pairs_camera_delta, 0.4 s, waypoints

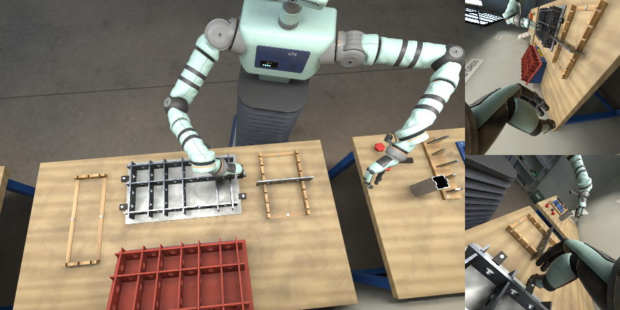R 9 76 989, 3 40 92, 100 -3 -2, 17, tips 13 24 105, 18 54 105, 3 53 105. L 500 100 918, 11 82 56, 94 -27 21, 17, tips 12 -24 105, 18 -54 106, 3 -54 105. Base. Camera 1069, 0 -36 -93

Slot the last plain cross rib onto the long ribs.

R: position x=+53 y=-11 z=-6 rotation rx=-6.4 ry=+13.9 rz=+19.6 grip=+1 thumb thumb_x=+0 thumb_y=+0 thumb_z=+0 index index_x=+0 index_y=+1 index_z=+0 middle middle_x=+0 middle_y=+1 middle_z=+0 | L: position x=+0 y=+0 z=+0 grip=+1 thumb thumb_x=+0 thumb_y=+0 thumb_z=+0 index index_x=+0 index_y=-1 index_z=+0 middle middle_x=+0 middle_y=+0 middle_z=+0 | base forward=+0 left=+0 turn_left=+0.0
